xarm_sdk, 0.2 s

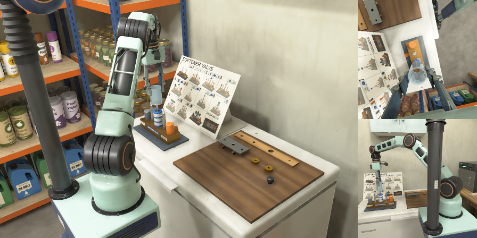R 447 447 232, -1 0 -100, -100 0 1, 50. Base. Camera -235 -722 784, 50 73 -46, 81 -59 -7
arm.set_servo_cartesian([447.1, 447.4, 231.6, 179.7, -0.1, -90.1])
arm.set_gripper_position(306)
base.move(0.0, 0.0, 0.0)

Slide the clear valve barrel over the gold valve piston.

arm.set_servo_cartesian([447.1, 446.4, 213.6, 179.7, -0.2, -90.1])
arm.set_gripper_position(250)
base.move(0.0, 0.2, 0.0)
